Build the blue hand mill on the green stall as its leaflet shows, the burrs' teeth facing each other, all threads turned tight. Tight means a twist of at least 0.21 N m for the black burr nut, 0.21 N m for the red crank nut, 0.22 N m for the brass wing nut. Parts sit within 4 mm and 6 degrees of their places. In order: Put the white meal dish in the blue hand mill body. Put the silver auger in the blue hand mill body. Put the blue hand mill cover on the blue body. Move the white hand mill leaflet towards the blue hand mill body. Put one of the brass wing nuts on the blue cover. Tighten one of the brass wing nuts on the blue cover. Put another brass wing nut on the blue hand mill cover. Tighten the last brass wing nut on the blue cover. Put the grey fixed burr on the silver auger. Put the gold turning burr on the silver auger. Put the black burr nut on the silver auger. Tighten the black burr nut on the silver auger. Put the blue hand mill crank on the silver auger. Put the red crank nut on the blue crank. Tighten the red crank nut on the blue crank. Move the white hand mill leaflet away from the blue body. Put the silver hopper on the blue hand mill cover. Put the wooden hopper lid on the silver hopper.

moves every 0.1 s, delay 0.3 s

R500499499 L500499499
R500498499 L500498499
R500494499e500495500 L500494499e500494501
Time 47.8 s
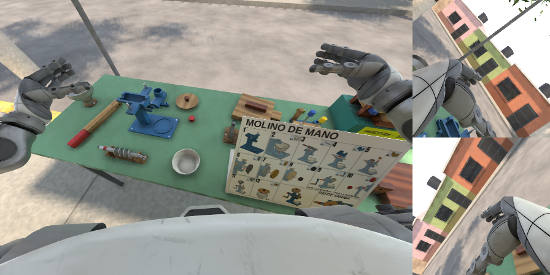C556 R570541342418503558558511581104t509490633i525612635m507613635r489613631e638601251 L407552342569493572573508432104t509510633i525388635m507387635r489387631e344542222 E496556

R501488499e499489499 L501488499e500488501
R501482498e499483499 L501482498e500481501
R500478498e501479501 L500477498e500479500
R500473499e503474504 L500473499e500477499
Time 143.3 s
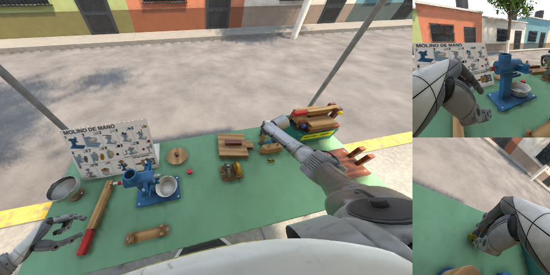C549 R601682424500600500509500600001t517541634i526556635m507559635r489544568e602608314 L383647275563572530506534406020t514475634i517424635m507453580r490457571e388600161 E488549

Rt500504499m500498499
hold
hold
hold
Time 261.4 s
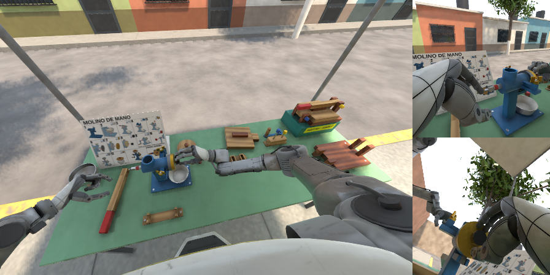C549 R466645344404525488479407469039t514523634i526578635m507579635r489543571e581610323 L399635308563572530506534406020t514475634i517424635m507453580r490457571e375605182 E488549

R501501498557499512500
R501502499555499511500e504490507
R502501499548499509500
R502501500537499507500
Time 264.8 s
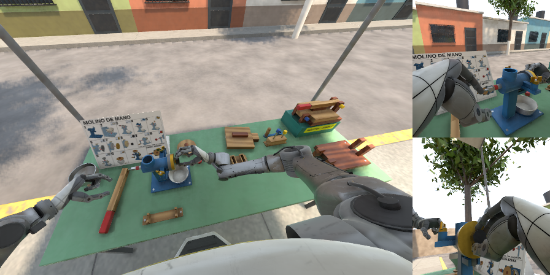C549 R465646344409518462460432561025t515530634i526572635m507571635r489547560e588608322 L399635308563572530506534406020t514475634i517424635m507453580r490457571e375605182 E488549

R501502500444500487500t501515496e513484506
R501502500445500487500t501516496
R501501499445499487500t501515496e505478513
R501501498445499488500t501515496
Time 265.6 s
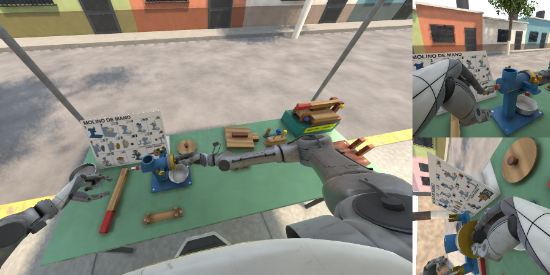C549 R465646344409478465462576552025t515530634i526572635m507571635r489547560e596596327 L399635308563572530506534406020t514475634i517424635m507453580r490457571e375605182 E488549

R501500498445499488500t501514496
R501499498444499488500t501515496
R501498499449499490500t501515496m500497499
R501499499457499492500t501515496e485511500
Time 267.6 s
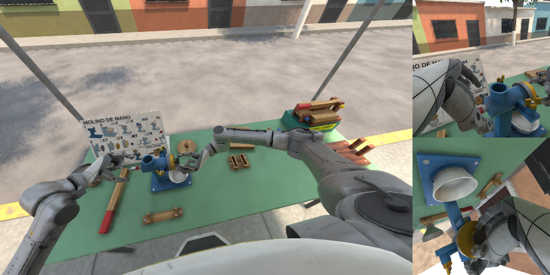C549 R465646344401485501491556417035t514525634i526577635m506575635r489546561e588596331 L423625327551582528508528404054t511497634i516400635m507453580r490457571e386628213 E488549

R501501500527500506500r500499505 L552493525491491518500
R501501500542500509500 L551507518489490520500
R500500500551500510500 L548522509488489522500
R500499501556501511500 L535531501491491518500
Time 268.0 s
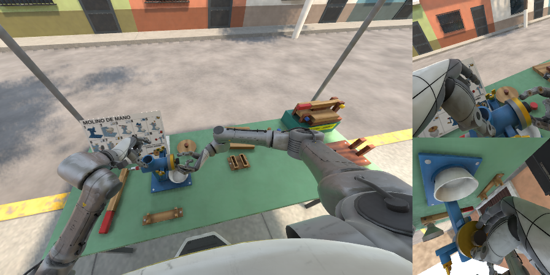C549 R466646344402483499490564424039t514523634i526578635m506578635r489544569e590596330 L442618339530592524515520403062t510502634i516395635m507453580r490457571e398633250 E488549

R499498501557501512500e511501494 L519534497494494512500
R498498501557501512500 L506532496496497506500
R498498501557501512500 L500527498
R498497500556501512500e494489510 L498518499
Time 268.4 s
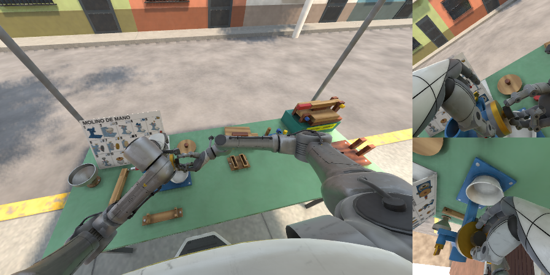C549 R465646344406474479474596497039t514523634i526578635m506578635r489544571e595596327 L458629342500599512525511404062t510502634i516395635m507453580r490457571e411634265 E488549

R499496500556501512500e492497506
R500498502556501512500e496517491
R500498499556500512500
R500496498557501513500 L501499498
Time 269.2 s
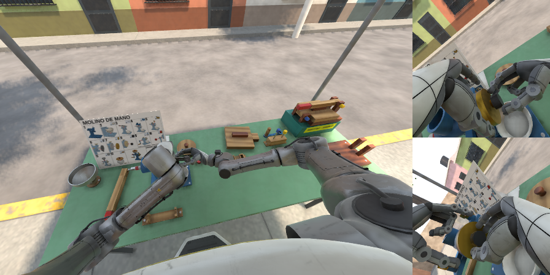C549 R465645344411502454454495589039t514523634i526578635m506578635r489544571e592604323 L458637342498599510526510404062t510502634i516395635m507453580r490457571e411635261 E488549

R500499496555500512500
R500498496556500512500
R500499496556499512500e480504504
R500500496556499512500e481500507
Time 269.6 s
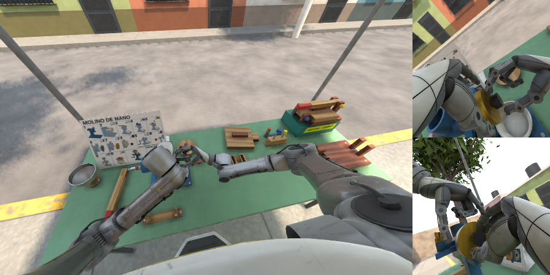C549 R465645344408523467463419546039t514523634i526578635m506578635r489544571e586608322 L459637342498599510526510404062t510502634i516395635m507453580r490457571e411635261 E488549

R500500497556499512500e485498508
R500501497556499512500
R500501497556499511500
R500501497556500511500e497491508
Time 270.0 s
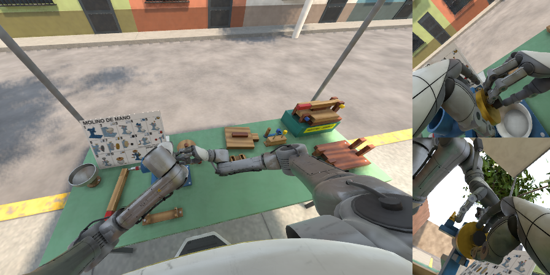C549 R465645343405526485478405479039t514523634i526578635m506578635r489544571e580609324 L459638342498599510526510404062t510502634i516395635m507453580r490457571e411635261 E488549

R500501498557500511500
R500501499552499510500
R500502500544499508500
R500501501529499506500
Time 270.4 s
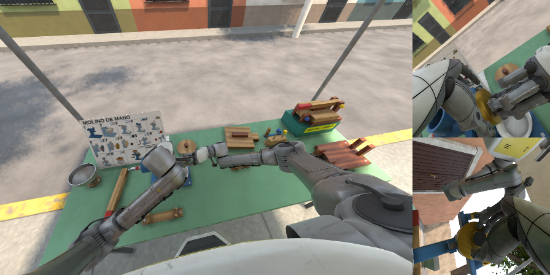C549 R465645343401511504492458410039t514523634i526578635m506578635r489544571e580606326 L459638342498599510526510404062t510502634i516395635m507453580r490457571e411635261 E488549

R500500500513500502500
hold
hold
hold
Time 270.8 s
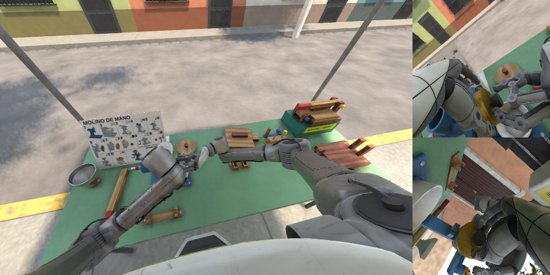C549 R465646343400499505495499400039t514523634i526578635m506578635r489544571e582605327 L459638342498599510526510404062t510502634i516395635m507453580r490457571e411635261 E488549

hold
hold
R499499498
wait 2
Rt500501500
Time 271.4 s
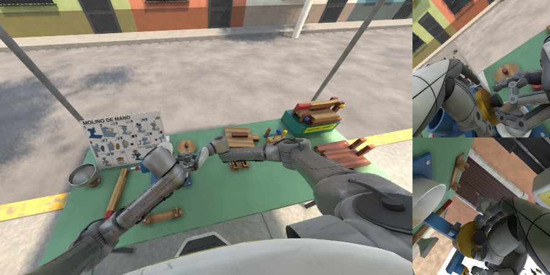C549 R465646343400500506494500400039t514523634i526578635m506578635r489544571e582605327 L459638342498599510526510404062t510502634i516395635m507453580r490457571e411635261 E488549

Rt501505500i500497500m501497500
Rt501506500i500496500m501496500
Rt501505500i500496500m500496500
Rt500500499i500496500m500496500
R499499499t500499499i500496500m500496500
Rt500502499i499500500m500501500
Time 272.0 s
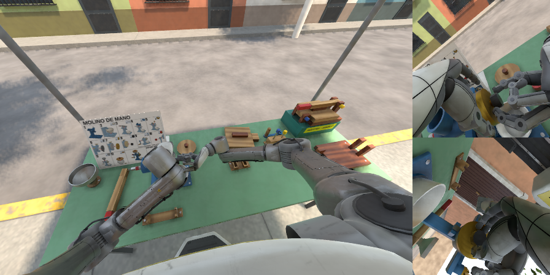C549 R465646343400500506494500400031t515527634i526574635m507574635r489544571e582605327 L459638342498599510526510404062t510502634i516395635m507453580r490457571e411635261 E488549

Rt501512498i499497499m500497499r500500499
Rt502521495i499493498m499493497r500500497
Rt502525493i499489497m499489496
Rt502522493r500500497
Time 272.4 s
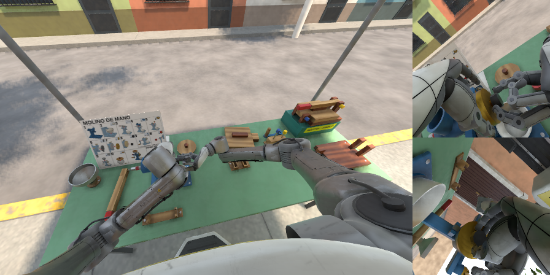C549 R465646343400500506494500400030t515527634i526573635m507573635r489544571e582605327 L459638342498599510526510404062t510502634i516395635m507453580r490457571e411635261 E488549

R500499498489500498500t501522493i498488497r500500497
R500498498472500495500t502523493r500500497
R500498499458500491500t502525492m500491497r500500497e489505501
R500497499449500489500t501524492r500501497
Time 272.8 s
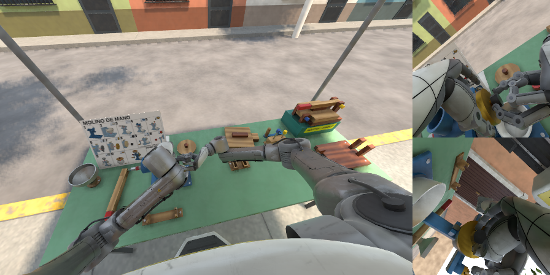C549 R465646343400500506494499400025t515530634i526572635m506570634r489544567e582605327 L459638342498599510526510404062t510502634i516395635m507453580r490457571e411635261 E488549

R500497500445501489500t501522493i499490497m500492497r500501497
R500497500443501489500t501520494i499491497m500493498r500501497e496509494
R499497501443501488500t500518495i499492498m500494498r500501498
R499498501443501488500t500518495
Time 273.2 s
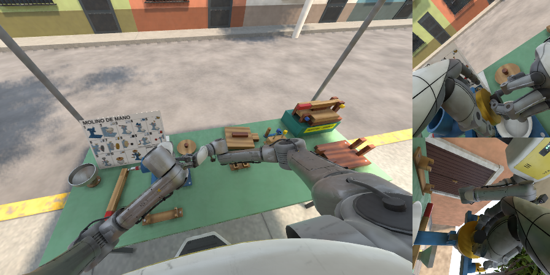C549 R465645343402518498489433427024t515530634i526571635m506570634r489545563e579607326 L459637342498599510526510404062t510502634i516395635m507453580r490457571e411635261 E488549

R500499501443501488500t500517495i498493498m501495498r500501499
R500499501443501488500t500516495e512500495
R499500501443501488500t499516496m500496499
R499500501443501488500t499516496
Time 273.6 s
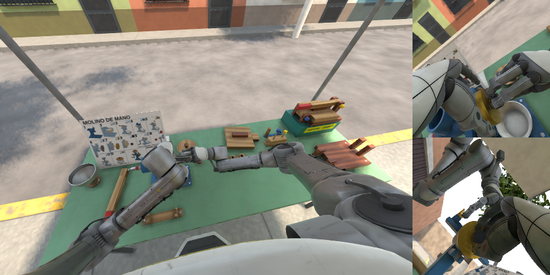C549 R465645344405526481476404489025t515530634i526571635m506570634r489546561e581610323 L459637342498599510526510404062t510502634i516395635m507453580r490457571e411635261 E488549

R500501501443501488500t499517495e518493499
R500501501444501488500t499517495m500495498
R500502501444500488500t499517495
R500502500444500487500t499517495e515485504
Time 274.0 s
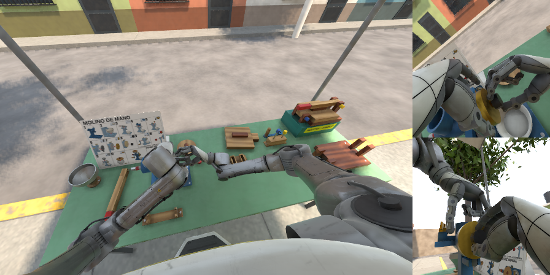C549 R465646344410516460459440569025t515530634i525571635m506571634r489546560e587608322 L458638342498599510526510404062t510502634i516395635m507453580r490457571e411635261 E488549

R500502499445500487500t499517495m500495499
R500502499445500487500t499517495e509482509
R500501499444500487500t499517495
R500501498444499487500t499517495
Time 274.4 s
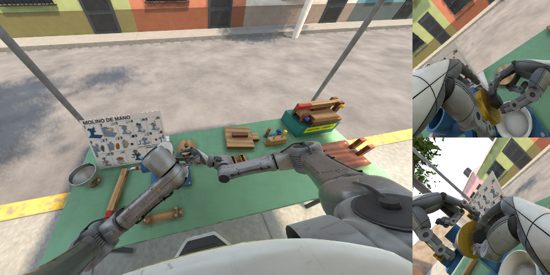C549 R465646344411495455455517588025t515530634i525571635m507570634r489546560e593603323 L459638342498599510526510404062t510502634i516395635m507453580r490457571e411635261 E488549

R500501498445499488500t499517495
R500501498445499488500t498517495
R500500497445499487500t498517495m500496499
R500500497444499487500t498517495i499494499
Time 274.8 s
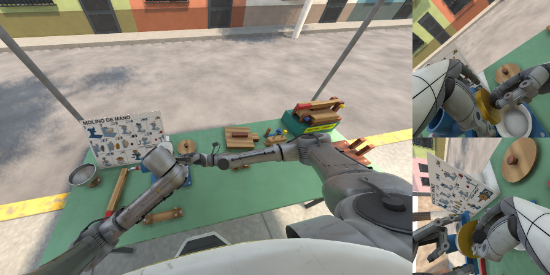C549 R465646344409478465462577552025t515530634i525571635m507570635r489546560e595594328 L459637342498599510526510404062t510502634i516395635m507453580r490457571e411635261 E488549

R500499498444499488500t498516496
R500499497444499489500t498516496
R500498498450499490500t498516495e485511501
R499498498458499492500t498515496m500497499
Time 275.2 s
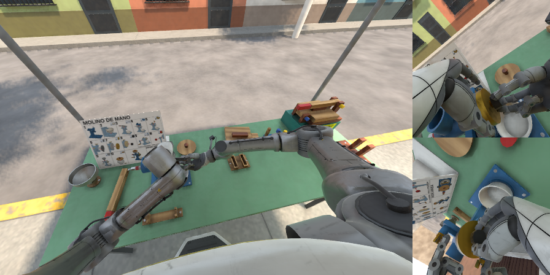C549 R465646343404475486478595476025t515530634i525571635m507570635r489546560e592592331 L459637342498599510526510404062t510502634i516395635m507453580r490457571e411635261 E488549

R499499499472499495500t497514496i499495499
R499500499488499498500t497514496m500498499
Rt497513496
R500500499500500500500t497512497i500496499
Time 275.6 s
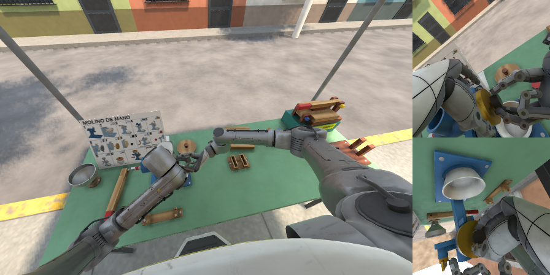C549 R465645343401484501490557419025t515530634i525571635m507570635r489546560e588594331 L459637342498599510526510404062t510502634i516395635m507453580r490457571e411635261 E488549

Rt497513496i500495498
Rt497514496m500497499
Rt498507499i499498500m500499500 L499503499
Rt500499500i499500501m500500501 L499509499
Ri499501500m500501500 L499513499501500500500
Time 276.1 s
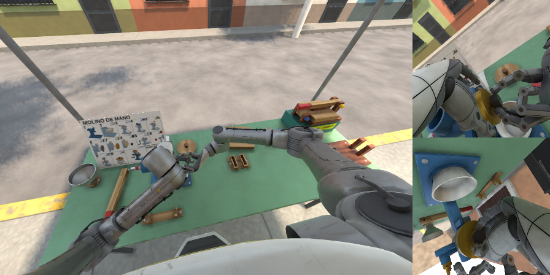C549 R465645343401485501491555417025t515530634i526571635m507571635r489546560e587594332 L459637342498599510526510404062t510502634i516395635m507453580r490457571e411635261 E488549

Ri500501500 L499514499
Rt500500499i500502500m500502500 L499510499
Rt500499500i500502500m500502500 Lm499500503
Rt499495500i500505500m500505500r500500501 Lm499499504
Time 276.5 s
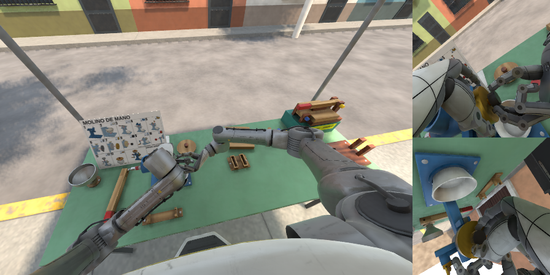C549 R465646343401485501491555417028t515527634i525572635m507571635r489546560e587595332 L458641342498599511526511404062t510502634i516395635m507453579r490457571e410636258 E488549

Rm500505500r500498505
Rt500497500r500497507 Lm500499505
Rr500497507
R499500500511500502500r500499506
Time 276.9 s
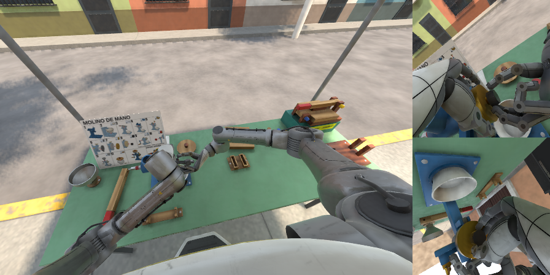C549 R465646343401485501491555417037t514524634i525577635m507576635r489546562e587595332 L458642343498599511526511404062t510502634i516395635m506453576r490457571e410636258 E488549

R498500500528500506500 Lm500499506
R498501500542500509500
R498500501550500510500 Lm500500507
R498500502555501511500r500500501 Lm500500507
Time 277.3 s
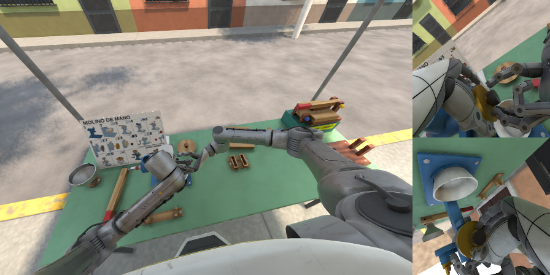C549 R465646344402483499489564424039t514523634i525578635m507578635r489543570e589595331 L458642343498599511526511404062t510502634i516395635m507452576r490457571e410636258 E488549

R498499502556501512500 L499506499m500500508
R498498502556501512500i501502500 Lm500500508
R498498502556501512500 Lm499500508
R498497501556501512500i501502501e490482516 Lm499500509
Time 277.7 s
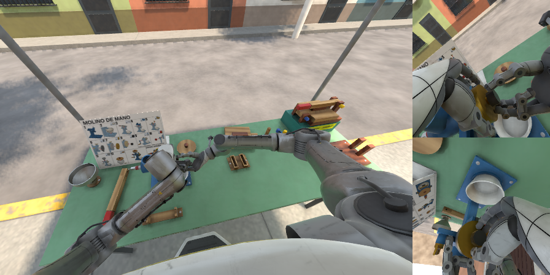C549 R464646344405474481476596487038t514523634i525577635m507578635r489543571e594596328 L458642343498599511526511404062t510502634i516395635m507453578r490457571e410636258 E488549

R498497500556501512500e489492510
R498497501556501512500e493511497
R498497500556500512500
R498497499551500512500
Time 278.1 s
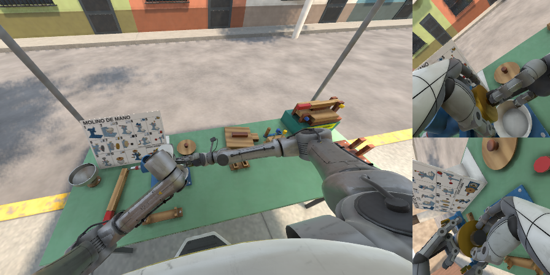C549 R464645344409482462461570559039t514523634i526578635m507578635r489543571e592592332 L458642343497599511526512404061t510502634i516395635m506454579r490457571e410636259 E488549

R498498498543500510500i500502500e491518492
R498498498528500507500
R497499498513500504500
Lm500498507
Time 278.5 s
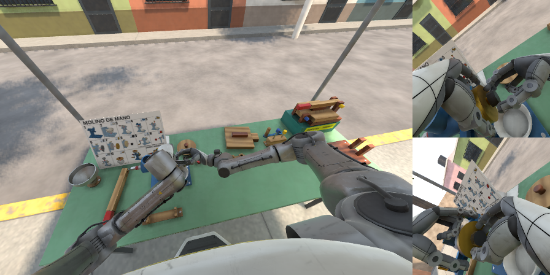C549 R464645344411500454454503589039t514523634i526578636m507578635r489543571e590600327 L458642343497599511526512404061t510502634i516395635m506454580r490457571e410636259 E488549

hold
R498499499499500500500
Lt500501500
Rt501504500i500497500m500497500 Lt500498500i500504500m500499502
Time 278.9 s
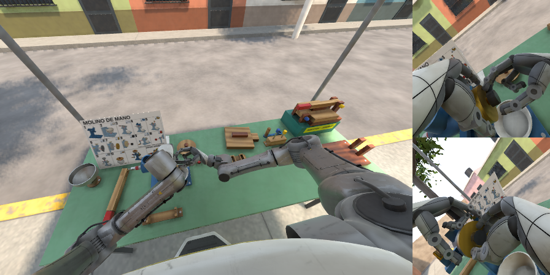C549 R464645344411505455455484588039t514523634i526579635m507578635r489543571e590601327 L458642343497599511526512404061t510502634i516395635m507454580r490457571e410636259 E488549

Rt501505500i500495500m500496500 Lt501494500i500508500m500499501
Ri500495500m500496500 Lt502491500i500510500
R498500499t501504500i500495500m500496500 Lt502490500i500510500
Ri500495500m500496500 Lt500498500i500505500
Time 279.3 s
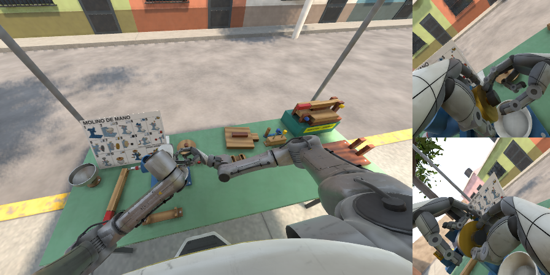C549 R464645344411504455455484588036t514525634i526577635m507576635r489543571e590601327 L458642343497599511526512404059t510501634i516398635m507454578r490457571e410636258 E488549

Rt500499500i500495500m500501500 Li500501500
Rt500507499i499497499m500497499r500500499 Lt501485500i501515500m500500502r500500498
Rt502520494i499492497m500491496r500500497 Lt502471498i502528497m500500499r500500497
Rt503532489i498486495m499485494 Lt502463495i503536494m500500497r500500497
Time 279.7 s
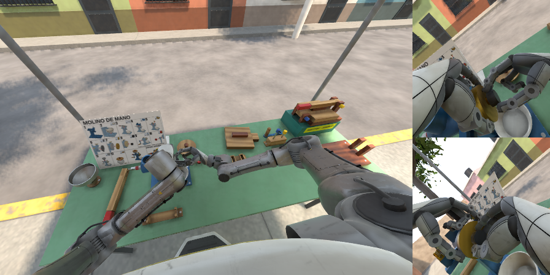C549 R464645344411504455455484588028t515528634i526572636m507573635r489543571e590601327 L458642343498599511526511404051t511496634i516405635m507453576r490457571e410636258 E488549

Rt503528490i498487496m499486495r500500497 Lt502464495m500500497r500500497
Rt501521493i498490497m500489496r500500497 Lt502463495i503536494m500500497r500500497
Rt501520493r500500497 Lt502463495m500500497r500500497
R500501500492500498500t501520493r500500497 Lt502464495m500500497r500500497
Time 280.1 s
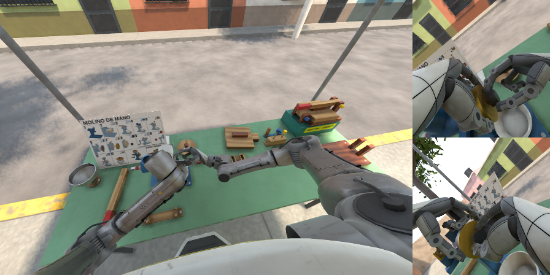C549 R464645344411504455455484588024t515531634i526570635m506572634r489543568e590601326 L458642343498599511526511404048t511494634i516407635m507453573r490457567e410636258 E488549

R500502500479500496500t501521493r500501497 Lt502463495m500500497r500499497
R500503499468500493500t501521494m499490497r500501497e503488507 Lt502463495m500499497r500499497
R500503499462499491500t502525492i498489497m499488496r500501497 Lt502464495
R500502498459499491500t502526491i498488496 Lt502464495r500499498
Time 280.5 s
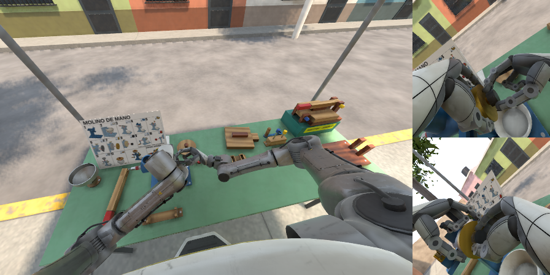C549 R464646344411498455455504589025t515530633i526571635m507572634r489544564e591601327 L458642343498599511526511404048t511494634i517407635m507453569r490456563e410636258 E488549

R500502498458499491500t502528490i498486496m500487495r500501498 Lt502463495
R500502497457499490500t503531489i498484496m500485495 Lt502463495r499499499
R500501497458499490500t503532488i497484495r500502499 Lt502463495r499498499
R500500496458499490500t503533488 Lt502463495
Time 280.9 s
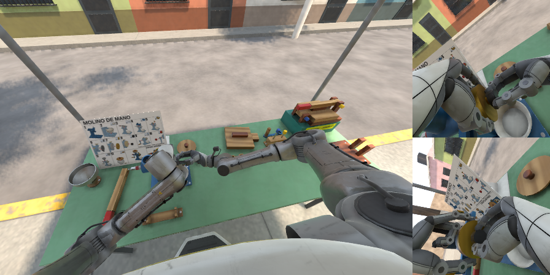C549 R464646344410485459458553574024t515530634i526570635m507571634r489545561e592594330 L458642343498599511526511404048t511494634i517407635m507452568r489455561e410636258 E488549

R500500496458499491500t503533487 Lt502463495
R500499496458499491500t503533487 Lt502463495
R501499496458499491500t503534487 Lt502463495
R500498496458499492500t503533487m499486494 Lt502464495
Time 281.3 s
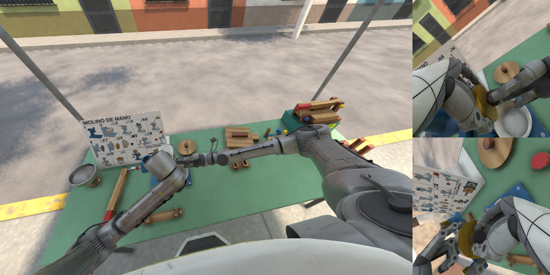C549 R464646344407475474470593519024t515529634i526569635m507570635r489547560e594593329 L458642343498599511526511404048t511494634i517407635m507452568r489453560e410636258 E488549

R500498496458499492500t503533487 Lt502463495
R500498496458499492500t503533487e488500506 Lt502463495
R500497496457499492500t503533487 Lt502463495
R500497496461499493500t503533488 Lt502463495
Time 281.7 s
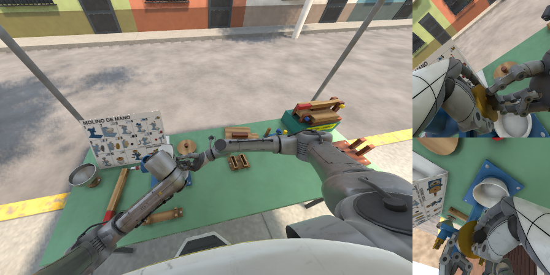C549 R464646343403476490482590460024t515530634i527569635m507570635r489547560e593595329 L458642342498599511526511404048t511494634i517407635m507452568r489453560e410636258 E488549

R500497497467499494500t503533487 Lt502463495
R500498499478499496500t503533487m500490496 Lt502464495
R499499500490499499500t503533487i497484495 Lt502464495
R499500500497500500500t503533487 Lt502464495
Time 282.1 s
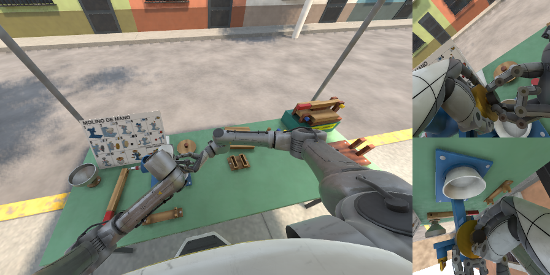C549 R464645343401485500490559420023t515530634i526570635m507568634r489547560e589595331 L458642343498599510526511404048t511494634i517407635m507452568r489453560e410636258 E488549

Rt503533487 Lt502464495
Rt503532489i497485495 Lt502464495
Rt501516496i498493498m499495499 Lt502464495
Rt500500499i499500500m500499500 Lt502464495
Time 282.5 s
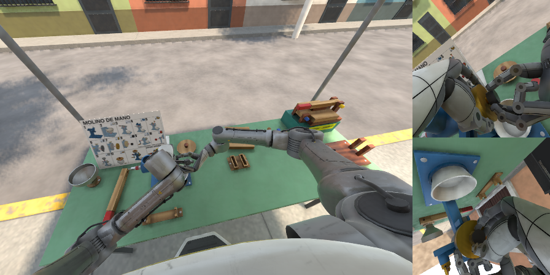C549 R464645343401485501491556418023t515529634i527570635m507568634r489547560e587595331 L458642343498599510526510404048t511494634i517406635m507452568r489453560e410636258 E488549

Rt500499500i500501500m500501500 Lt502464495
Ri500501500 Lt502464495
Rt500501500i500501500m500501500 Lt502464495
R499499500t500500499i500502500m500501500 Lt502464495
Rt499496499i500506500m500505500r500499501 Lt502464495
Rt499494500i499508500m500509501r500498505 Lt502464495
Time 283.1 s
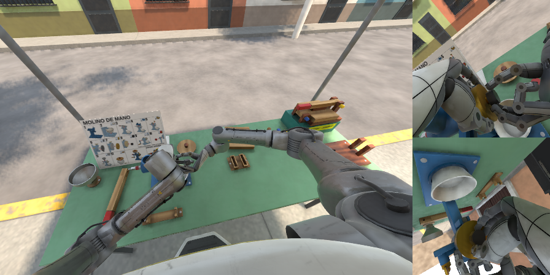C549 R464645343401485501491556417028t515527634i527572635m507570634r489547560e587596331 L458642343498599511526511404048t511494634i517407635m507452568r489453560e410636258 E488549

Rt499496500i499508500m500509501r500499506 Lt502464495
Rt500499501i499507501m500504501r500499506 Lt502464495
R499500499509500502500i499506500m499500500r500499506 Lt502464495
R498502500524500505500t500501500 Lt502464495
R498503501536500508500i500505501r500499503 Lt502464495
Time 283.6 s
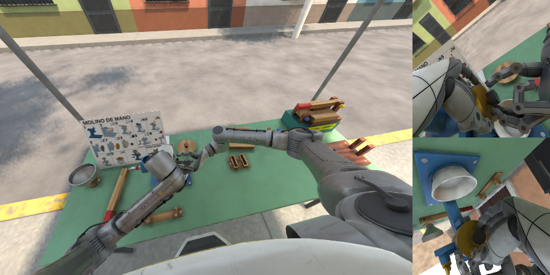C549 R464645343401485501491555417040t514522634i526577635m507579635r489545566e587596331 L458642343498599511526511404048t511494634i517407635m507452568r489453560e410636258 E488549

R498502501544500509500m500499500 Lt502464495
R498500501547501510500i501502501e511498496 Lt502464495
R497499501548501510500 Lt502464495
R497498501544501509500 Lt502464495
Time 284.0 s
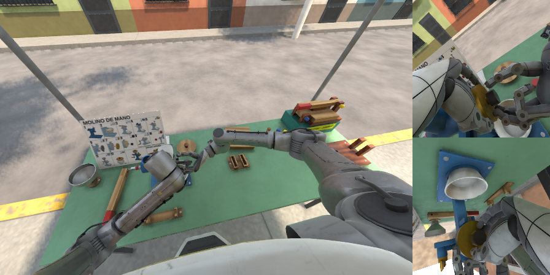C549 R465646344403478493486581443040t514523634i524580635m506579635r489543571e591596329 L458642343498599511526511404048t511494634i517407635m507452568r489453560e410636258 E488549

R497498500538501508500i501501500 Lt502464495
R497498500525500506500 Lt502464495
R497498499511500503500i501500501 Lt502464495
Ri501500501 Lt502464495
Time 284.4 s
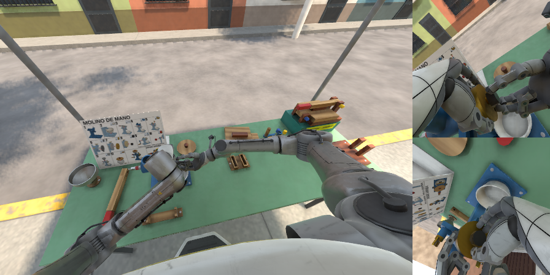C549 R464646344406475476472596510040t514523634i525580635m506578635r489543571e595595328 L458642343498599511526511404048t511494634i516407635m507452568r489453560e410636258 E488549

Ri501500501 Lt501464495
Ri501500500 Lt501464495
Rt500503500i500496500m500497500 Lt501464495
Rt501504500i500494499m500496500 Lt501464495
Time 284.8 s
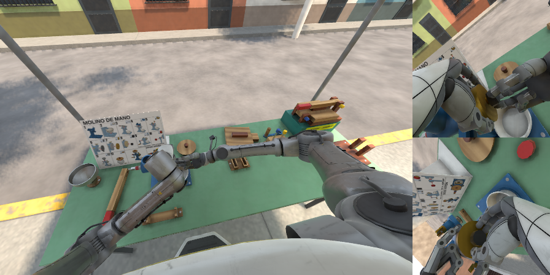C549 R465646344407475473470594519039t514523634i526579636m506578635r489543571e595595328 L458642343498599511526511404048t511494634i516407635m507452568r489453560e410636258 E488549

Rm500496500 Lt501464495
Rt501504500i500495500m500496500 Lt501464495
Rm500496500 Lt501464495
Rt501503500i500502500m500496500 Lt501464495
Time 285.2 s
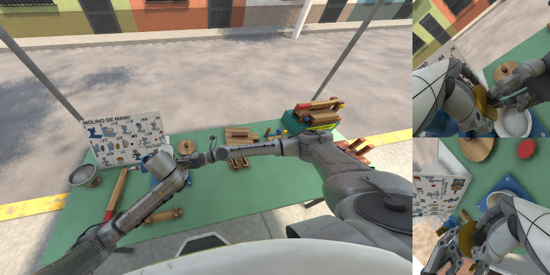C549 R464646344407475473470593519031t515526634i526574635m506574635r489543571e595595328 L458642343498599511526511404048t511494634i517407635m507452568r489453560e410636258 E488549

Rt500501500i500499500m501500500 Lt501464495
Rt501513497i499493498m500495498r500500499 Lt501464495
Rt502524492i498486496m500489495r500500497 Lt501464495
R499499499t502525492m499488495 Lt501464495
Rt502521493i498488497m500490496r500500497 Lt501464495
Rt502522493i498487497r500500497 Lt501464495
